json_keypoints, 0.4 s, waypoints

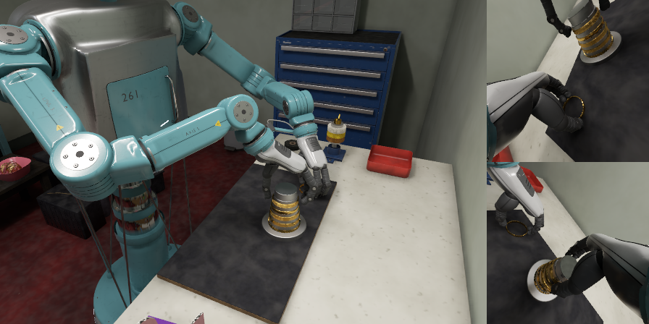R 553 6 102, 0 0 -100, 91 42 0, 65, tips 15 7 125, 21 87 126, 4 87 125. L 544 169 27, -1 0 -100, -87 50 0, 50, tips 15 -14 125, 21 -79 125, 4 -78 125. Base. Camera 814 -545 541, -48 71 -50, 83 55 -2
{"right": {"points": [553.5, 5.9, 222.3, 514.8, -12.0, 102.4, 592.0, 24.0, 102.3], "thumb": [14.6, 6.5, 124.6], "index": [21.1, 86.7, 125.8], "middle": [3.9, 86.6, 125.4]}, "left": {"points": [545.0, 168.8, 146.7, 514.0, 186.3, 26.8, 574.6, 151.3, 26.5], "thumb": [15.2, -13.5, 124.6], "index": [20.9, -78.9, 125.1], "middle": [4.1, -78.1, 124.9]}, "base": [0.0, 0.0, 0.000]}

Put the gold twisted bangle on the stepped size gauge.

{"right": {"points": [547.8, -10.4, 276.7, 509.0, -28.2, 156.7, 586.4, 7.8, 156.7], "thumb": [14.4, 6.4, 124.6], "index": [21.0, 86.1, 125.8], "middle": [4.0, 86.4, 125.4]}, "left": {"points": [547.4, 148.7, 188.2, 521.6, 162.7, 68.7, 569.5, 135.8, 67.8], "thumb": [15.8, -18.4, 124.4], "index": [20.8, -76.1, 124.8], "middle": [4.2, -75.5, 124.3]}, "base": [-0.1, 0.1, 0.000]}
